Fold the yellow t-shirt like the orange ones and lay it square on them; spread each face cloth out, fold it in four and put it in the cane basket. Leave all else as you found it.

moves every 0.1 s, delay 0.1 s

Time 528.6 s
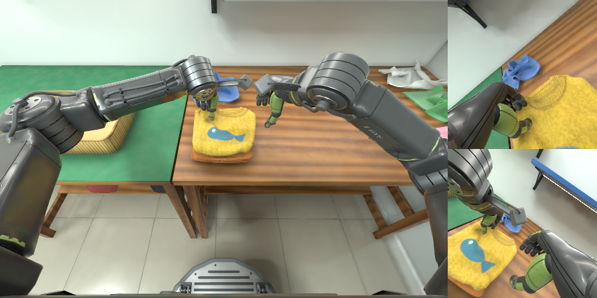C552 R526584343484598515486483598055t515511624i521582626m504582625r488582622l472585609e602577291 L490604366500600503501503400025t515473624i521433626m504434625r487433622l472430610e420561307 E500552

L499502499
hold
L500500499
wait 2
L498499499
L497499499m500499500
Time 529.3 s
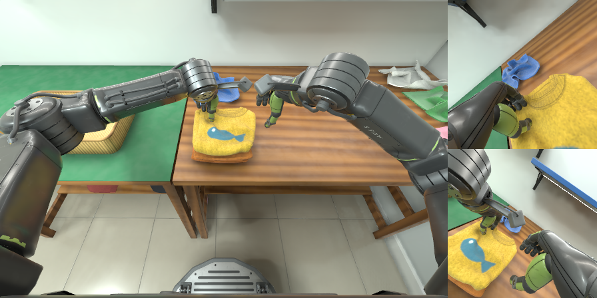C552 R526584343484598515486483598055t515511624i521582626m504582625r488582622l472585609e602577291 L490605366500600503501503400025t515473624i521433626m504434625r487433622l472430610e420562307 E500552

L496500499
L495500499m499499500
L494500500
L494500500
L495500500
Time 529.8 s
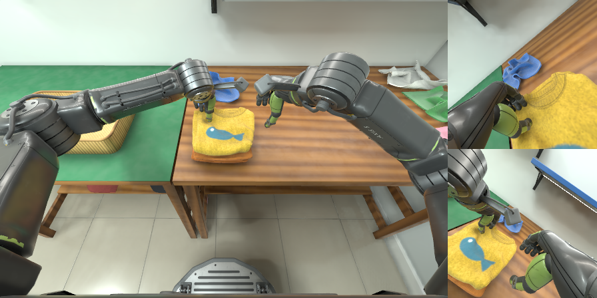C552 R526584343484598515486483598055t515511624i521582626m504582625r488582622l472585609e602577291 L488606366500600503501503400025t515473624i521433626m503433625r487433622l472430610e418562306 E500552

L496499500t499500500
L497499499
L497499499m501499500
hold
hold
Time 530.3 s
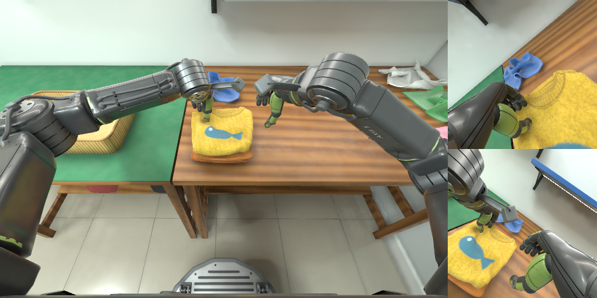C552 R526584343484598515486483598055t515511624i521582626m504582625r488582622l472585609e602577291 L486606366500600503501503400025t515473624i521433626m504433625r487433622l472430610e417562306 E500552

hold
Lm500500501
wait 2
Lt499501500
hold
Lm499500500
Lt499501500i500499500r500499500
L499497499t499509500i500492500m499492499r500493500l500493500
L499492499t500510500m500490499
L499487499t500510500m500490500r500494500e500491501
L499482499t500507499m500497500e499487501
L499479499t501500500m500501500e500490501
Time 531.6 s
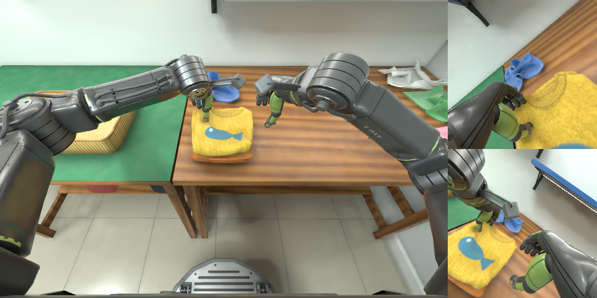C552 R526584343484598515486483598055t515511624i521582626m504582625r488582622l472585609e602577290 L486603366500600503501503400042t515482624i521426626m504424625r487426622l472424610e416561306 E500552

L499480499t500497500e501493501
L498481500500501500500e499492500
Re499504500 L496483502501502499500e497492499
L492484504501502499500t500499500m500501500
L489484504501503498500
